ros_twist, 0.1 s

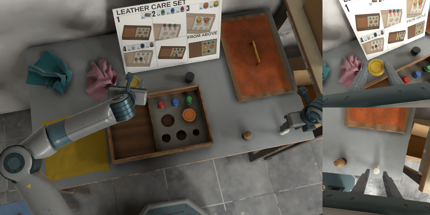R 463 -503 83, 0 0 -100, 0 -100 0, 46. L 723 70 139, 61 -16 -77, -26 -96 0, 54. Base. Camera 265 48 1264, 29 -6 -95, -17 -99 1

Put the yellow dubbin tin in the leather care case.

right_twist: {linear: {x: 0.000, y: 0.000, z: 0.000}, angular: {x: 0.00, y: 0.00, z: 0.00}}
right_gripper: {position: 0.046}
left_twist: {linear: {x: -0.180, y: -0.138, z: -0.002}, angular: {x: 0.00, y: -0.01, z: -0.31}}
left_gripper: {position: 0.047}
cmd_vel: {linear: {x: 0.000, y: 0.000}, angular: {z: 0.00}}
